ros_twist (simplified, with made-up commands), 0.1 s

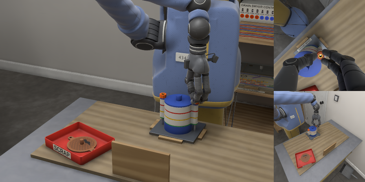R 570 33 169, 0 0 -100, 86 51 0, 11, tips 0 -17 175, 15 18 177, -15 16 177. Base. Camera 2094 103 874, -90 -17 -41, -18 98 -1

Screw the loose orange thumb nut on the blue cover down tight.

twist: {linear: {x: 0.004, y: -0.001, z: 0.002}, angular: {x: 0.00, y: -0.03, z: -0.34}}
gripper: {position: 0.000}
thumb: {thumb_x: 0.000, thumb_y: -0.014, thumb_z: 0.010}
index: {index_x: 0.000, index_y: 0.013, index_z: 0.005}
middle: {middle_x: 0.000, middle_y: 0.013, middle_z: 0.005}
cmd_vel: {linear: {x: 0.000, y: 0.000}, angular: {z: 0.00}}
